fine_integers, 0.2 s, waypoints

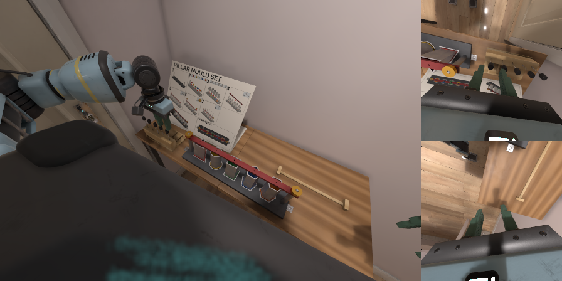R 339 -310 211, 0 0 -100, 91 41 0, 38. L 397 389 150, 0 0 -100, 10 99 0, 33. Base. Head 28 51. Camera 123 36 551, 56 30 -77, 47 -88 0
33850,-31009,21130,-17015,-26370,-32,3847,39655,38919,14999,-1583,-31349,5,3342,0,0,0,4886,8861

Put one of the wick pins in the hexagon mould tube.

33842,-30973,21109,-17087,-26307,-84,3847,39656,38918,13599,-1818,-31336,1,2111,-5,-36,-6,4867,8861
